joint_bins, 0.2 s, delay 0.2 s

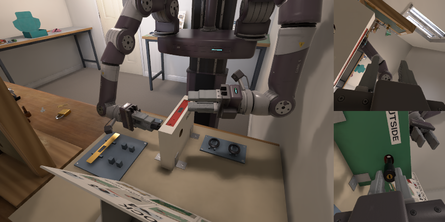R joints 19 80 45 35 -99 -93 -70, 472 -98 110, 16 99 -1, 0 1 100, 24. L joints 12 56 31 82 -88 -88 124, 486 51 241, 24 -97 -3, 38 7 92, 40. Torso joints 824. Base. Camera 892 138 491, -77 -31 -56, -36 93 -3

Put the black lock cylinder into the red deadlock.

126 127 129 129 130 129 128 0 128 128 128 128 128 128 128 109 128 128 128 128
